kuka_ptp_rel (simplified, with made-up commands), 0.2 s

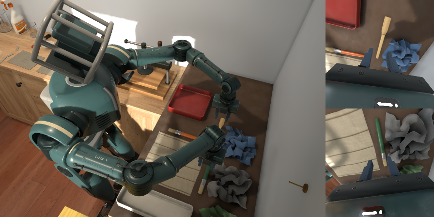R joints 91 8 -94 64 -87 87 -30, 542 -14 111, -1 0 -100, 100 -6 -1, 40. L joints 90 40 -92 75 90 -89 -57, 557 257 116, 0 1 -100, 100 -4 0, 39. Torso joints 396. Base. Camera 529 -540 1017, -21 63 -75, 95 33 1

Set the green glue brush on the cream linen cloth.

R: PTP_REL {A1 -2.33, A2 -1.31, A3 -1.00, A4 -2.81, A5 -1.20, A6 -2.10, A7 -1.37}
R: GRIP(35.6)
L: PTP_REL {A1 -2.62, A2 -1.15, A3 -0.29, A4 -2.51, A5 -1.24, A6 2.37, A7 -1.51}
L: GRIP(35.6)
